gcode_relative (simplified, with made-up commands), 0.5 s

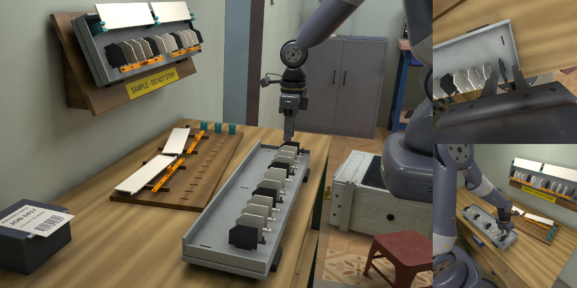R 423 7 104, 0 0 -100, 0 -100 0, 33. Base. Camera 265 1096 467, 30 -89 -34, -94 -33 2

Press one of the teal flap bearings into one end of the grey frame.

G91 G1 X98.7 Y-89.4 Z20.4 A0.2 B0.0 C2.9 S33.4
